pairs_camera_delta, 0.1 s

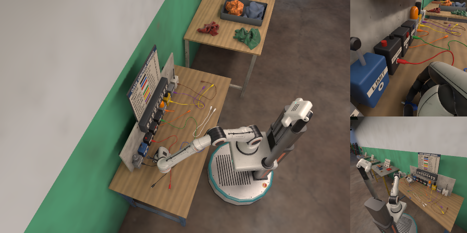R -159 318 1919, -45 38 81, 35 -76 55, 0, tips 22 50 155, 26 78 158, 9 64 89, -15 61 79, -31 59 72. Base. Camera 1819, -5 -50 -87

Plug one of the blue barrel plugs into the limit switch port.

position x=+0 y=+2 z=+5 rotation rx=-0.3 ry=+0.3 rz=-0.2 thumb thumb_x=+0 thumb_y=+9 thumb_z=-4 index index_x=+2 index_y=-10 index_z=-6 middle middle_x=+0 middle_y=+0 middle_z=+0 ring ring_x=+0 ring_y=+0 ring_z=-1 little little_x=+1 little_y=+0 little_z=+0 | base forward=+0 left=+0 turn_left=+0.0
